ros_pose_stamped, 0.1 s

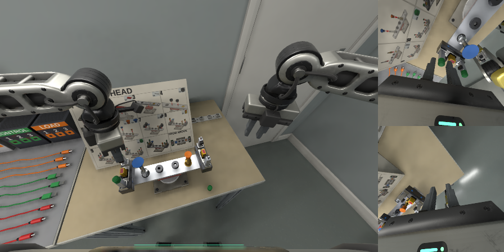R 361 -200 1051, 0 0 -100, -26 -96 0, 24. L 304 213 1023, -10 14 -98, -83 -55 0, 27. Base. Head 0 49. Camera 118 0 1360, 66 0 -75, 0 -100 0
right_pose: {position: {x: 0.3607, y: -0.2001, z: 1.0512}, orientation: {x: 0.991, y: -0.133, z: 0.000, w: 0.001}}
right_gripper: {position: 0.0243}
left_pose: {position: {x: 0.3040, y: 0.2133, z: 1.0235}, orientation: {x: -0.878, y: 0.471, z: 0.077, w: 0.040}}
left_gripper: {position: 0.0266}
base: {forward: 0.0000, left: 0.0000, turn_left: 0.000}
head: {pan: 0.000, tilt: 0.851}

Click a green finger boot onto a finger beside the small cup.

left_pose: {position: {x: 0.3041, y: 0.2153, z: 1.0345}, orientation: {x: -0.878, y: 0.471, z: 0.078, w: 0.040}}
head: {pan: 0.000, tilt: 0.850}
